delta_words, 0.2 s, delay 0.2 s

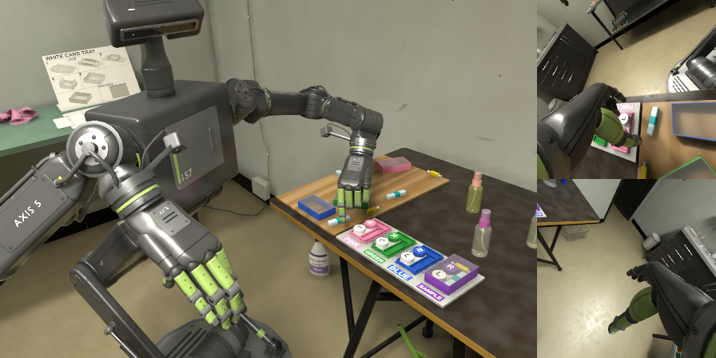R -120 371 429, 0 100 0, 85 0 -53, 96, tips 15 -12 123, 21 106 124, 4 106 125, -13 107 122, -28 104 102. L 158 552 921, 1 100 0, 44 0 90, 52, tips 15 -2 125, 15 -93 126, 6 -44 74, -10 -41 66, -21 -39 60. Base. Camera 620, -4 44 90, 100 8 0

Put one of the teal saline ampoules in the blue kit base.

R right 0 L left 18 down 8 away 24 cw 37 close 35t500484499i501517499m500500498r500500499l500500499 B500500500
